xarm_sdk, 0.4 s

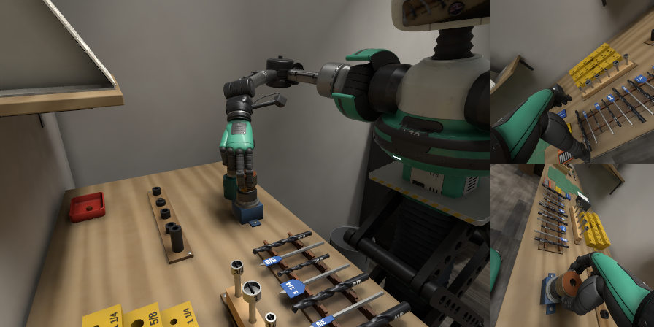R 440 -188 967, -1 0 -100, 50 87 0, 43, tips 15 16 124, 24 74 125, 6 73 126, -10 43 56, -22 42 51. L 392 324 1103, 0 0 -100, -100 0 0, 96, tips 15 12 123, 21 -106 124, 4 -106 125, -13 -107 122, -28 -104 102. Base. Camera 711 364 1247, -41 -84 -37, -89 45 -2
right.set_servo_cartesian([439.9, -188.4, 967.0, 179.9, -0.4, 150.3])
right.set_gripper_position(377)
right.move_thumb(14.6, 16.2, 124.4)
right.move_index(24.4, 74.4, 125.3)
right.move_middle(6.4, 73.1, 125.7)
right.move_ring(-10.3, 43.1, 56.2)
right.move_little(-22.1, 41.5, 50.5)
left.set_servo_cartesian([391.5, 324.5, 1102.7, 180.0, 0.0, -90.0])
left.set_gripper_position(850)
left.move_thumb(15.0, 12.0, 123.1)
left.move_index(21.1, -105.7, 124.2)
left.move_middle(4.0, -106.2, 125.3)
left.move_ring(-12.6, -106.9, 121.5)
left.move_little(-28.2, -104.4, 102.2)
base.move(0.0, 0.0, 0.0)

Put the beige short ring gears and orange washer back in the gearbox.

right.set_servo_cartesian([439.8, -188.3, 958.9, 179.9, -0.4, 150.3])
right.set_gripper_position(247)
right.move_thumb(16.8, 37.5, 119.9)
right.move_index(23.1, 63.4, 123.2)
right.move_middle(6.4, 64.0, 122.3)
right.move_ring(-10.5, 42.9, 56.0)
right.move_little(-21.7, 41.6, 50.4)
base.move(0.1, 0.0, 0.0)
